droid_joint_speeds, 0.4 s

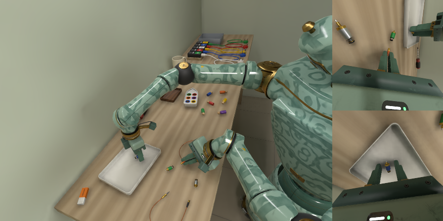R joints -62 144 69 62 132 -95 43, 680 -316 17, 0 0 -100, -16 99 0, 36. L joints 101 -4 -98 99 56 -77 -18, 522 -196 24, 55 -50 -67, 17 -72 68, 5. Torso joints 132. Camera 692 239 634, -22 -76 -61, -92 36 -13

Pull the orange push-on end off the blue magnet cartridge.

[0.00, -0.01, 0.00, 0.00, 0.01, 0.00, -0.01, 0.68, 0.00, 0.00, 0.00, 0.00, 0.00, 0.01, 0.00, 0.86, 0.000]
